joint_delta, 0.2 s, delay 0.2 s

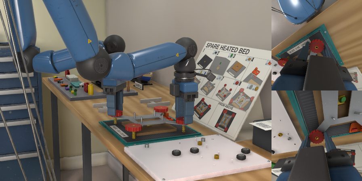R joints -9 18 83 0 -100 -169, 541 -142 43, 1 0 -100, 3 100 0, 50. L joints -32 -2 108 0 -106 169, 366 36 44, 0 0 -100, 68 73 0, 50. Torso joints 727. Base. Camera -97 -1289 405, 37 91 -20, 93 -38 0

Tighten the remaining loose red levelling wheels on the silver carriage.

R500500500499500772490 L500501499501499223490 B500500500
